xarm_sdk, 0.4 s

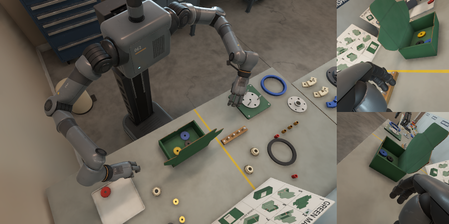R 424 -412 981, 4 0 -100, 40 92 1, 72, tips 17 3 124, 28 90 125, 6 91 125, -13 40 66. L 495 262 1014, 2 -1 -100, -56 83 -1, 75, tips 17 -1 124, 28 -93 125, 6 -93 124, -17 -93 121. Base. Camera 672 -392 1892, -34 33 -88, 67 74 2
right.set_servo_cartesian([423.8, -412.4, 980.9, 179.3, 2.0, 156.3])
right.set_gripper_position(635)
right.move_thumb(16.6, 2.6, 123.6)
right.move_index(27.5, 90.3, 124.7)
right.move_middle(5.6, 91.2, 124.9)
right.move_ring(-13.1, 40.3, 66.2)
left.set_servo_cartesian([495.0, 262.3, 1013.9, -179.2, 0.6, -145.7])
left.set_gripper_position(665)
left.move_thumb(16.6, -1.0, 123.7)
left.move_index(27.8, -92.6, 124.7)
left.move_middle(5.6, -92.7, 124.5)
left.move_ring(-16.7, -92.9, 121.2)
base.move(0.0, 0.0, 0.0)

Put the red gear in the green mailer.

right.set_servo_cartesian([415.4, -503.8, 968.5, 179.3, 0.8, 157.9])
right.set_gripper_position(638)
right.move_thumb(16.8, 2.7, 123.6)
right.move_index(27.2, 90.3, 124.6)
right.move_middle(5.6, 91.4, 124.9)
right.move_ring(-13.3, 40.3, 65.5)
left.set_servo_cartesian([495.0, 262.2, 1013.9, -179.3, 0.6, -145.7])
left.set_gripper_position(667)
left.move_thumb(16.7, -0.9, 123.6)
left.move_index(28.2, -92.8, 124.7)
left.move_middle(5.6, -92.9, 124.5)
left.move_ring(-17.2, -93.1, 121.3)
base.move(-0.1, 0.0, 0.0)
